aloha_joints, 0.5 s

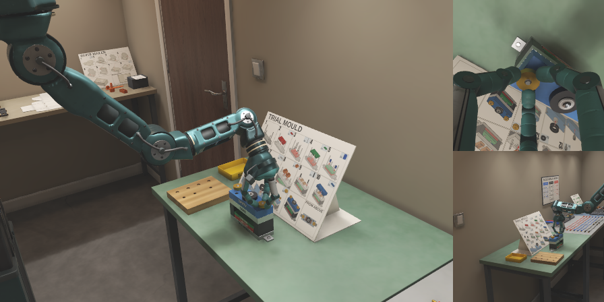R joints -1 35 63 -39 -91 -101, 579 -64 117, 0 1 -100, -15 99 1, 22, tips 0 -19 150, 17 10 150, -17 10 150. Torso joints 831. Base. Camera 17 -977 746, 41 82 -39, 88 -47 -7
[-0.010, 0.614, 1.095, -0.685, -1.591, -1.765, 0.15, 0.000, -0.019, 0.150, 0.017, 0.010, 0.150, -0.017, 0.010, 0.150, 0.831, 0.000, 0.000, 0.000]

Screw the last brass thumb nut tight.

[0.016, 0.921, 0.482, -0.554, -1.833, -0.946, 0.05, 0.000, -0.006, 0.144, -0.001, 0.000, 0.140, 0.002, 0.000, 0.139, 0.831, 0.000, 0.000, 0.000]
